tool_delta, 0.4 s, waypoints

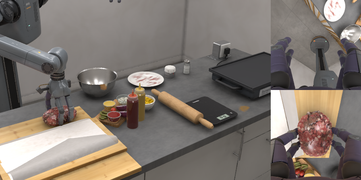R -322 798 1337, -3 100 0, -59 -2 81, 93, tips 22 -57 176, 22 55 176, -22 54 176, -22 -51 176. L -87 413 1975, 0 100 0, -17 0 -98, 151, tips 22 88 176, 22 -88 176, -22 -88 176, -22 88 176. Camera 841, 1 45 89, 100 -1 0

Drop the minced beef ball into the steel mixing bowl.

R500500502500499501469t500513499i500481499m500482499r500518499 L501500501
